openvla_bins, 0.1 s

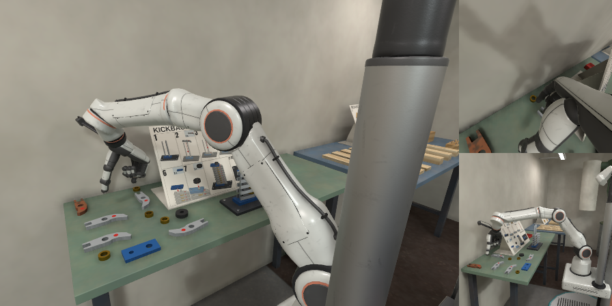R -391 107 906, -30 91 28, 43 -13 89, 71, tips 22 3 177, 21 129 178, 9 62 105, -14 57 94, -30 56 84. Base. Camera 451, 2 -95 -30

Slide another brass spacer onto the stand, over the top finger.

128 128 128 128 128 128 134 128 128 128 128 128 128 128 128 128 128 128 128 128 128 128 128 128 128
